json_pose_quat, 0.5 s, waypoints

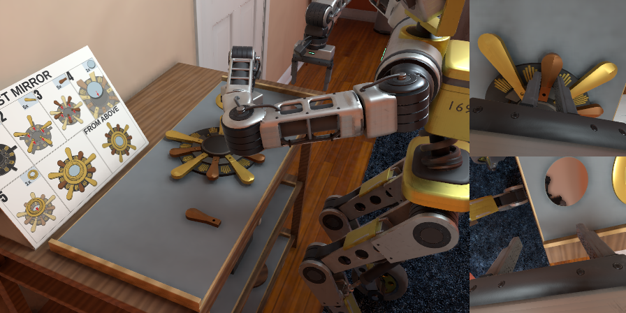R 315 -171 875, 0 0 -100, 100 -2 0, 90. L 437 76 822, 0 0 -100, -95 31 0, 23. Base. Camera 63 972 1457, 32 -73 -60, -91 -41 1
{"right": {"position": [0.315, -0.171, 0.875], "rotation": [0.002, 0.713, 0.701, 0.001], "gripper": 0.090}, "left": {"position": [0.437, 0.076, 0.822], "rotation": [0.000, -0.588, 0.809, 0.000], "gripper": 0.023}, "base": [0.000, 0.000, 0.000]}

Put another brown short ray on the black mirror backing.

{"left": {"position": [0.437, 0.076, 0.815], "rotation": [0.001, -0.589, 0.808, 0.000], "gripper": 0.038}}
